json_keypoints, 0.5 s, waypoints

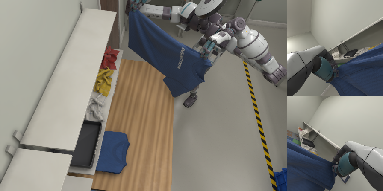R 648 -294 1337, 58 0 -81, 81 0 58, 0, tips 22 51 151, 31 70 154, 6 67 153. L 648 298 1335, 57 0 -82, -82 -1 -57, 1, tips 25 -49 152, 29 -72 155, 6 -69 154. Base. Camera 1596 662 2194, -45 -38 -81, -71 70 7
{"right": {"points": [578.6, -294.4, 1434.7, 640.3, -294.4, 1331.4, 656.6, -294.5, 1343.0], "thumb": [21.9, 51.2, 151.0], "index": [30.8, 69.9, 154.0], "middle": [5.6, 67.1, 153.2]}, "left": {"points": [579.0, 298.1, 1433.5, 639.1, 297.7, 1329.1, 656.5, 297.8, 1341.2], "thumb": [24.5, -48.7, 151.8], "index": [29.0, -71.5, 155.0], "middle": [5.7, -69.0, 153.7]}, "base": [0.0, 0.0, 0.000]}

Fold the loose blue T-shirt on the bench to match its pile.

{"right": {"points": [578.5, -294.4, 1434.9, 640.3, -294.5, 1331.6, 656.6, -294.6, 1343.2], "thumb": [23.7, 68.7, 144.0], "index": [29.5, 55.1, 148.0], "middle": [6.1, 61.4, 150.4]}, "left": {"points": [578.8, 298.1, 1433.7, 639.5, 297.7, 1329.7, 655.9, 297.8, 1341.2], "thumb": [24.6, -68.4, 143.8], "index": [29.3, -55.3, 148.2], "middle": [5.8, -62.9, 150.7]}, "base": [-0.5, 7.7, -0.010]}
